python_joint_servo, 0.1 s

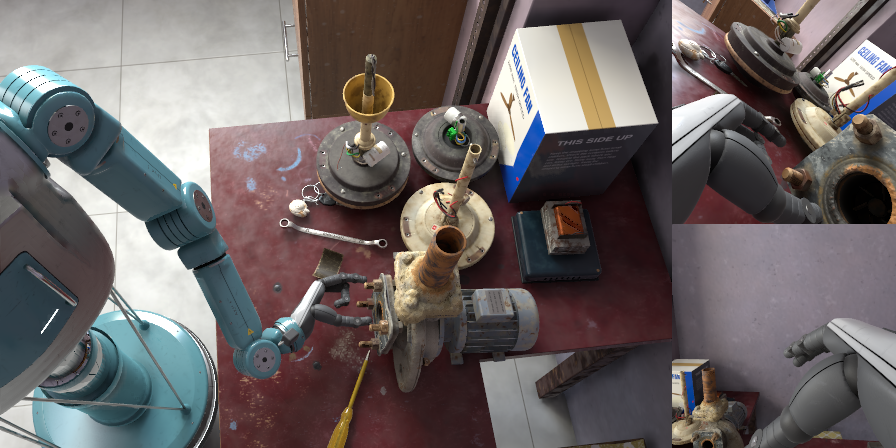R joints 59 46 -26 119 -86 57 -142, 425 -83 555, -12 79 -60, 81 43 40, 96, tips 15 -12 123, 21 106 124, 4 106 125. L joints 18 15 -38 55 -49 -94 -146, 427 427 62, 73 66 -15, 68 -71 17, 47, tips 15 -4 125, 15 -89 126, 6 -44 74. Torso joints 397. Camera 633 92 1256, -26 32 -91, 78 63 0
right.servo_j([1.029, 0.799, -0.458, 2.083, -1.494, 0.995, -2.482])
right.gripper.move(0.096)
right.move_thumb(0.015, -0.012, 0.123)
right.move_index(0.021, 0.106, 0.124)
right.move_middle(0.004, 0.106, 0.125)
left.servo_j([0.321, 0.255, -0.659, 0.961, -0.855, -1.646, -2.541])
left.gripper.move(0.047)
left.move_thumb(0.015, -0.004, 0.125)
left.move_index(0.015, -0.089, 0.126)
left.move_middle(0.006, -0.044, 0.074)
torso.move(0.397)

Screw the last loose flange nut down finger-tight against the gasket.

left.servo_j([0.338, 0.239, -0.661, 0.942, -0.857, -1.647, -2.542])
left.gripper.move(0.045)
left.move_thumb(0.015, -0.006, 0.124)
left.move_index(0.015, -0.087, 0.125)
